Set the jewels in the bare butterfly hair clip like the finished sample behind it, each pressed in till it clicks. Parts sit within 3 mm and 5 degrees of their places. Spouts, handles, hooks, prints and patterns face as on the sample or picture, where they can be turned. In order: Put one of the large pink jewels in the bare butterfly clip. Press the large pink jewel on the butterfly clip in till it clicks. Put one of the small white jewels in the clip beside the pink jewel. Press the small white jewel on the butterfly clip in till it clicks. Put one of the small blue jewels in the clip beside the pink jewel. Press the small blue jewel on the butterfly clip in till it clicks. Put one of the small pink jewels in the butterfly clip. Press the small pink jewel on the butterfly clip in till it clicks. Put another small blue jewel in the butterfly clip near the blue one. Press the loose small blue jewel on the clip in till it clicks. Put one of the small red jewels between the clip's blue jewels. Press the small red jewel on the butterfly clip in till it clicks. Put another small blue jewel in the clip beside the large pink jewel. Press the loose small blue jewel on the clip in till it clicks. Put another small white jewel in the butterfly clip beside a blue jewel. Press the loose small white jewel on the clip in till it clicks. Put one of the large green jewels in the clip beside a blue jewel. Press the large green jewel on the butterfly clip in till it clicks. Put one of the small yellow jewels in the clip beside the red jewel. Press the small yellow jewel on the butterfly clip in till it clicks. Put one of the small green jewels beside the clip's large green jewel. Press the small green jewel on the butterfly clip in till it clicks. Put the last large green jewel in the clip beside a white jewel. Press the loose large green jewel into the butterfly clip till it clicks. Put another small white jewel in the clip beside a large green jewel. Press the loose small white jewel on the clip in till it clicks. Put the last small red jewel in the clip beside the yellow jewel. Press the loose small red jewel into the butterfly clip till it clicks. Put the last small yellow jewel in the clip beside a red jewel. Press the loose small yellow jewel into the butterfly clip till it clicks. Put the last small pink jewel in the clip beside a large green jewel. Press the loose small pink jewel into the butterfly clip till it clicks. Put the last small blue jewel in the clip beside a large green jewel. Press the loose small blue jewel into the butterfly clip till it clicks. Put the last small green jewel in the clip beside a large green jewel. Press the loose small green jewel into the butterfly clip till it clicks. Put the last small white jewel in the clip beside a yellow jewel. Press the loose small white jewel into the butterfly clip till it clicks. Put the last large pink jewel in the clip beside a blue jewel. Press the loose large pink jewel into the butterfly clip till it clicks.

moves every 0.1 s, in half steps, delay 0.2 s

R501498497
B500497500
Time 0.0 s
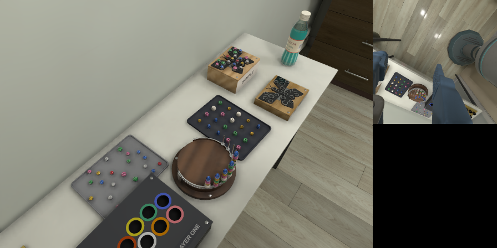C551 R591572286500600500462500408090e570447215

B498489500
B496478500
B494467500
B493457500
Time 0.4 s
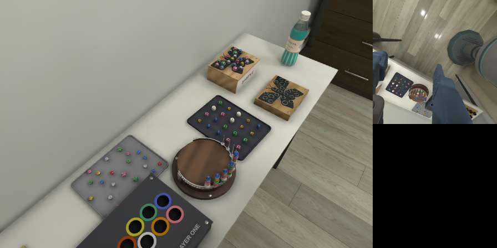C551 R593571288500600500462500408090e571447217

B491449500
B490442499
B489436499
B489432500
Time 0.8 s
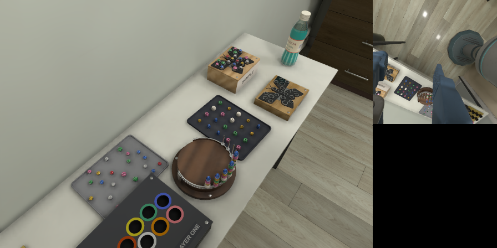C551 R603572305500600500462500408090e580448231

B488430500
B488431500
B489433499
B490438499
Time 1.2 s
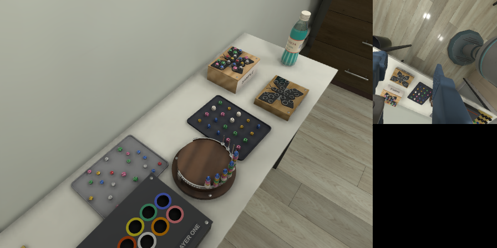C551 R618572329500600500462500408090e595448254

B490443499
B491451500
B493460500
B495470500
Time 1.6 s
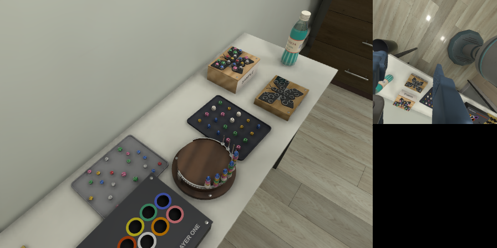C551 R632572350500600500461500408090e610447276

B497481500
B499492500
hold
hold
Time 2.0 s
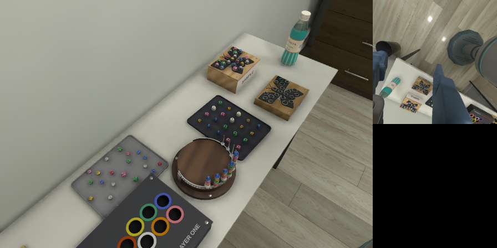C551 R638572359500600500461500408090e617447288

hold
hold
R502486499500500500460
R501468497500500500460
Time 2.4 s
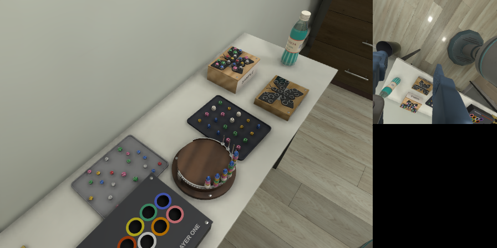C551 R638572359500600500461500408090e617447288

R499446496500500500460
R499432496
R499430498500500500460
R499442498500500500461
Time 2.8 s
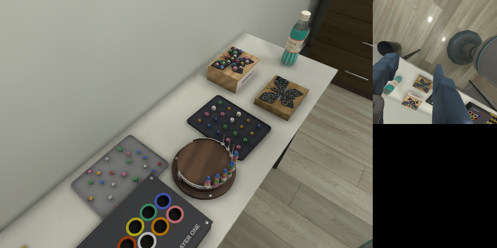C551 R638564359500600500461500408061e616446285

R488462496
R472478490498502501500
R443494480
R421506471497504502500
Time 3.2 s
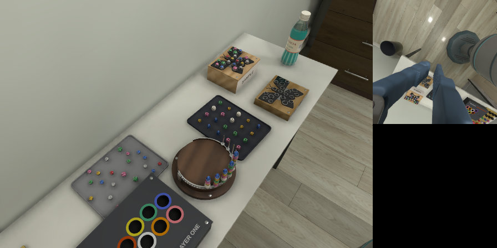C551 R637554359500600500461500408012e614444279

R406518467495504503500
R398530467495504503500
R397538468495504503500
R397540465495504503500
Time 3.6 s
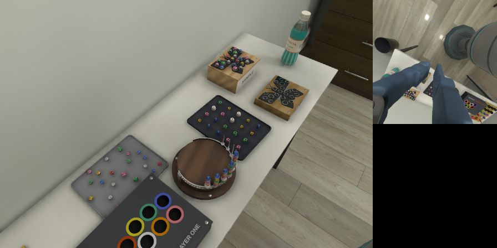C551 R620557353499600497459497409012e609442275

R397542465496506505500
R397542465496506505500
R397540465496504505500
R397540465496504505500
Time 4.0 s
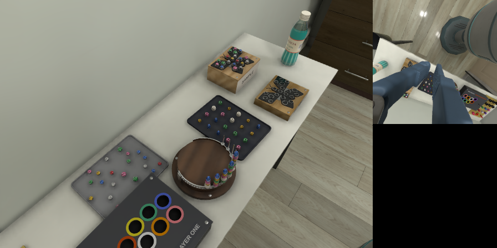C551 R599565347497600494456494411012e604442276

R397542465496504505500
R396542466496506505500
R396542466496504505500
R396542466496504505500
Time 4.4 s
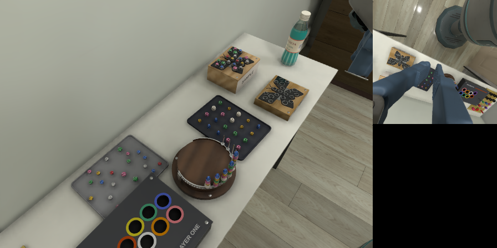C551 R580573341496600492453491412012e598443279

R398540467494504506500
R398540467494506506500
R397542468496506505500
R396542466496506505500
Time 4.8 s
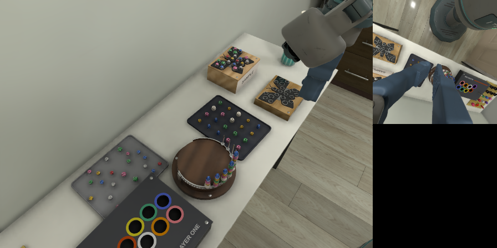C551 R558582334494599488451487414012e588446284

R396542466497504507500
R396540466497504507500
R397540468496506505500
R397540468496506505500
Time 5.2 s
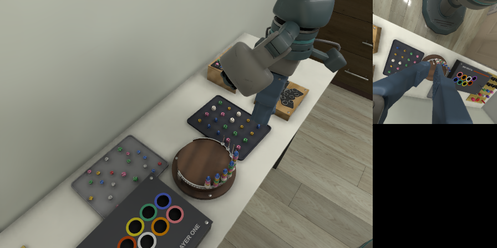C551 R537591328491599486448483416012e576452289

R397542468494504506500
R396542466496504508500
R394542467497506507500
R397540468496506505500
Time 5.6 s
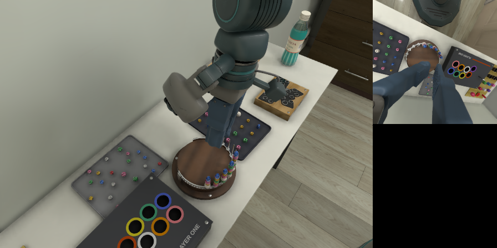C551 R513601320488598482446479419012e562459292

R397542468496504505500
R397542468497504507500
R395542469497506507500
R397540468496506505500
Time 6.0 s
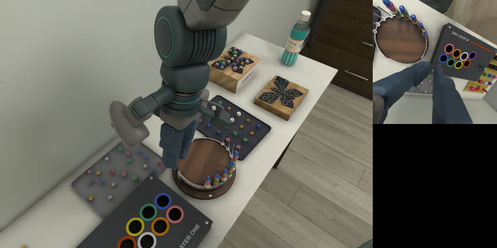C551 R492610313485597480443475421012e548468293

R402542469496504505500
R409542472497504507500
R426542480
R444540485498504504500
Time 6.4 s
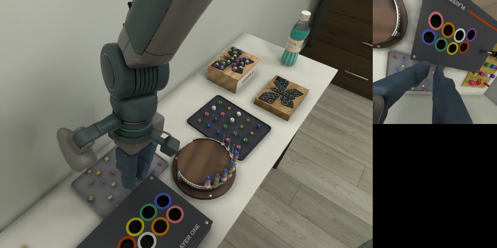C551 R473618307483596478441473424012e535480291

R467540491
R485538496
R496532498
R500524500
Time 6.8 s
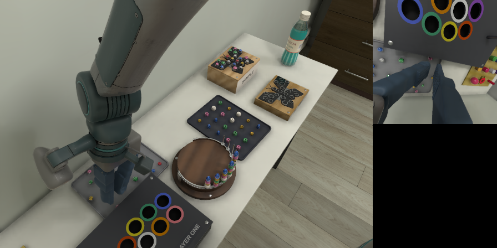C551 R461627304481596477440470426012e526490290

R502516499
R500508500
R500502500
hold
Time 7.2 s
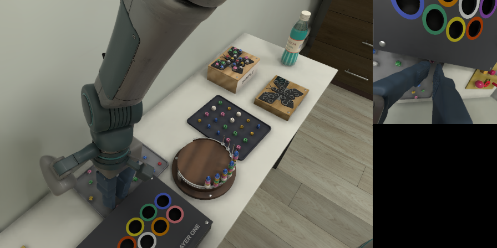C551 R461633304480595477440470426012e524495291

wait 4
R503496498
hold
hold
hold
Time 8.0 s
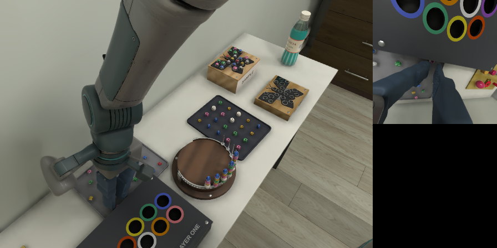C551 R461633304480595477440470426012e524495291

R501506497501500502500
R499516496501502502500
R499522496
R499518496499502503500
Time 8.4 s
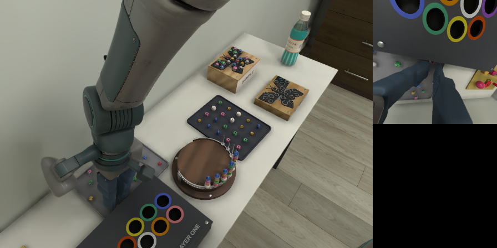C551 R461633304480595478440470425012e524495291

R501512497
R502508499
R503504501
hold
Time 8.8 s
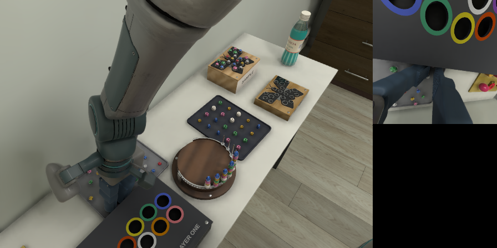C551 R460638303478595478440469426012e523498292

R503500501
R502502499
hold
hold
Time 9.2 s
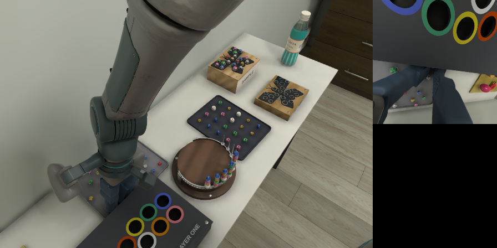C551 R460639303478595478440469426012e523499292

R502502499500500500497
hold
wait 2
R502500499502500499500
hold
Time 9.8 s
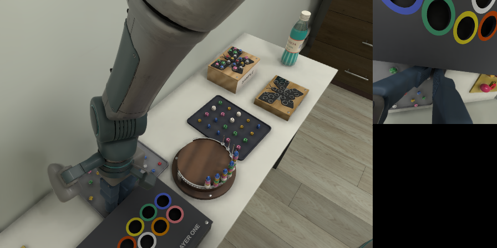C551 R460639303478595477440469427009e523499292

hold
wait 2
R502496499
R502488499
R500480500
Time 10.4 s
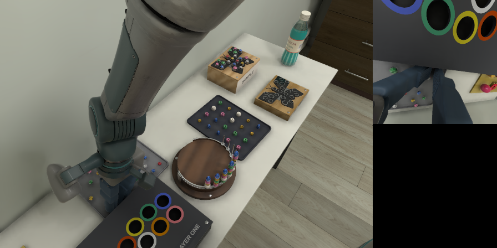C551 R460639303479595478439469426009e522499292

R497474502
R492476510
R489480517
R493488512498500501500
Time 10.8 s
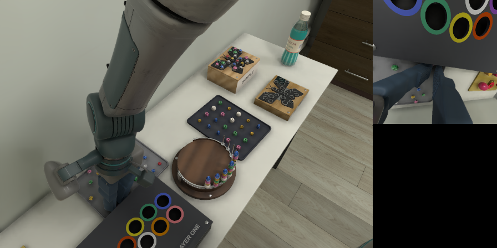C551 R460636303479595478440470426008e523497291

hold
hold
R502496499
R503498498500498500504
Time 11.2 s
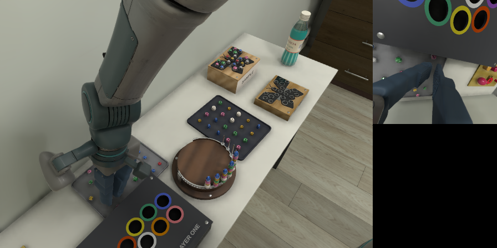C551 R458633306478595477440469427008e524497292

R506500491502490499500
R509506484502482499500
R509508484
R508510490500494500500
R506508494
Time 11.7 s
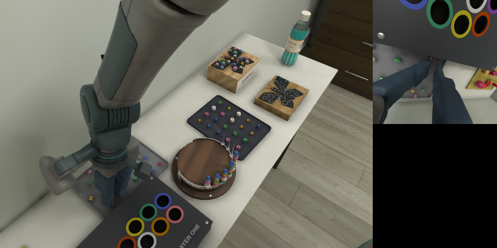C551 R459634305480595477443470424012e524497292

R504508495
R505506497
R503506498
R503506501
